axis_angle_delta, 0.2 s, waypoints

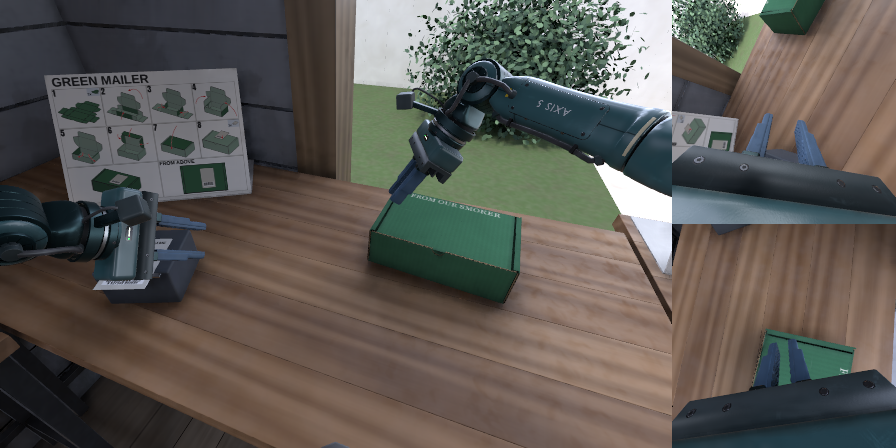R 604 -111 137, 2 50 -86, 100 -2 1, 14. L 488 213 127, 60 -51 -61, -71 0 -70, 32. Base. Camera 116 0 447, 79 0 -61, 0 -100 0

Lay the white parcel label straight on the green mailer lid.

right position: 0.0 0.0 0.0; rotation: -0.86 -0.18 -0.47 0.1
left position: -0.6 0.9 0.0; rotation: 0.00 -0.01 1.00 0.3
base: 0.0 0.0 0.0
